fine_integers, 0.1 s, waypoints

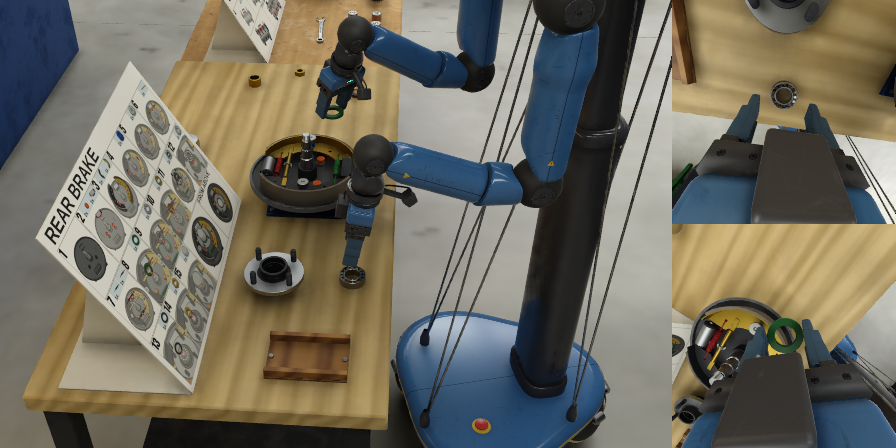R 394 -235 1022, 18 -30 -94, -86 -51 -1, 50. L 427 175 950, 17 -4 -99, -26 -97 0, 66. Base. Camera 677 1421 2038, -13 -77 -63, -98 18 -1
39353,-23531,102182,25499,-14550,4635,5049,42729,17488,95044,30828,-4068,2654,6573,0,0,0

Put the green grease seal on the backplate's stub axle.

44906,-15397,106182,29372,-7037,5446,4123,42736,17509,95073,30821,-4068,2653,6573,28,7,-2
